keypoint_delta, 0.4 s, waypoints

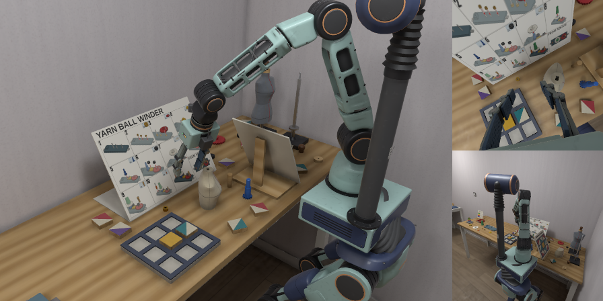R -96 649 1094, -23 93 29, 80 1 60, 66. Base. Camera 832, 1 48 88, 100 -3 0

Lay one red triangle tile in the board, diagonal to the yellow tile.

R502456630506499523522499497 B500500500
